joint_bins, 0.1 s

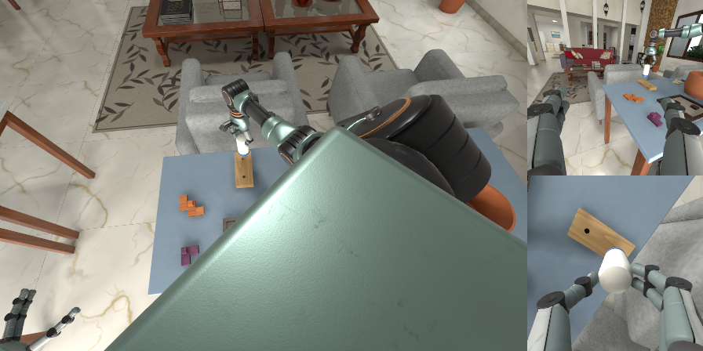R joints 27 18 58 16 -86 -4, 545 -398 180, 0 0 -100, 100 -10 0, 42, tips 0 -30 145, 12 29 146, -12 29 146. L joints 23 31 19 -64 96 142, 487 352 246, 45 -89 -9, -89 -45 2, 126, tips 0 75 145, 12 -74 147, -12 -74 147. Torso joints 913. Base. Camera 98 -46 915, 32 -34 -88, -73 -68 0

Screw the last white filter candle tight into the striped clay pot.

126 130 133 130 124 94 55 128 128 128 128 128 128 128 128 128 128 128 128 128 128 128 255 128 128 128 128 128 128 128 128 128 128 128 128 128
